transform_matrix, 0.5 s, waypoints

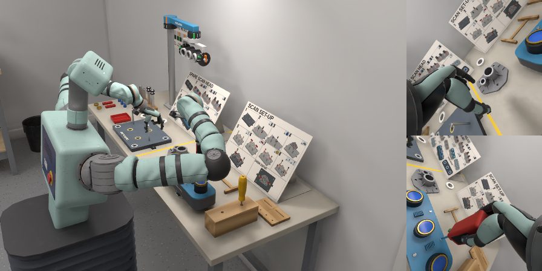R 495 -56 1061, -1 -1 -100, 91 42 -1, 37, tips 12 14 105, 17 62 105, 2 63 105. L 443 300 969, -1 0 -100, -100 9 1, 40, tips 13 -3 105, 13 -75 105, 6 -37 62. Base. Camera -151 -1180 1746, 44 77 -46, 87 -49 1
right matrix: -0.420 0.907 -0.007 0.495 0.907 0.420 -0.009 -0.056 -0.005 -0.010 -1.000 1.061; gripper: 0.037; thumb: 0.012 0.014 0.105; index: 0.017 0.062 0.105; middle: 0.002 0.063 0.105
left matrix: -0.086 -0.996 -0.005 0.443 -0.996 0.086 0.005 0.300 -0.004 0.005 -1.000 0.969; gripper: 0.040; thumb: 0.013 -0.003 0.105; index: 0.013 -0.075 0.105; middle: 0.006 -0.037 0.062
base: 0.000 0.000 0.000

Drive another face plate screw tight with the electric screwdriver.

right matrix: -0.537 0.844 -0.003 0.494 0.844 0.536 -0.009 -0.056 -0.006 -0.007 -1.000 1.069; gripper: 0.021; thumb: 0.017 0.039 0.098; index: 0.016 0.048 0.102; middle: 0.003 0.054 0.102
left matrix: -0.086 -0.996 -0.005 0.442 -0.996 0.086 0.006 0.300 -0.006 0.005 -1.000 0.970; thumb: 0.013 -0.004 0.105
